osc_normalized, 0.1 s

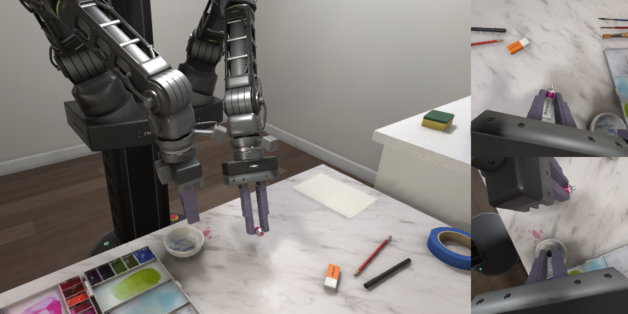R 555 -158 92, 0 14 -99, 98 -20 -3, 12. L 635 -45 60, 43 -14 -89, -31 -95 0, 20. Camera 1062 -446 512, -70 55 -44, 61 79 3

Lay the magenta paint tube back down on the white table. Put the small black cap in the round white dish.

[-0.017, -0.031, -0.024, -0.040, -0.006, -0.013, 0.88, 0.014, -0.009, -0.009, 0.019, 0.070, 0.080, 0.73]
